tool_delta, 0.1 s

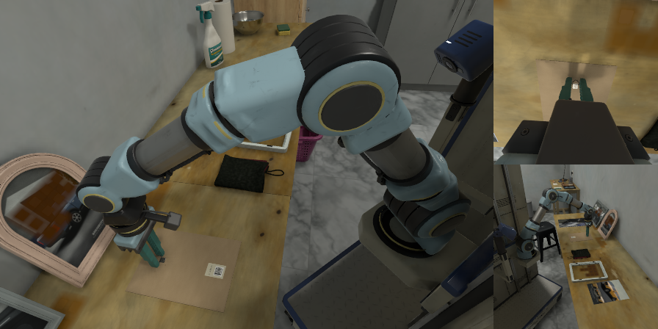R -237 541 274, 0 100 0, 22 0 98, 15. Camera 1205, -5 70 71, 100 7 0

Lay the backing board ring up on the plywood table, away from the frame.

R500501500500500500515
